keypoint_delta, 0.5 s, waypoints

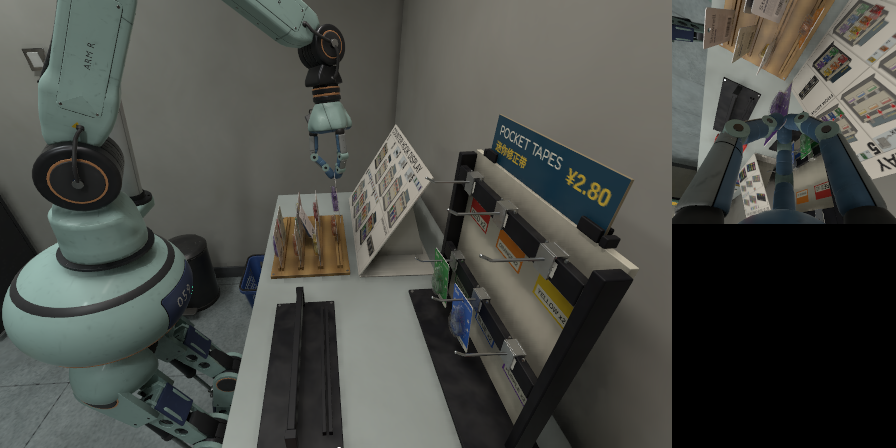R -9 286 686, 9 98 -20, 100 -8 5, 0, tips 0 -8 146, 5 4 146, -5 4 146. Base. Camera 530, -1 53 85, 100 2 0

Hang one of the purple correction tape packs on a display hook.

R541532317484500497498501498t500514492i482489488m517489487 B500500500
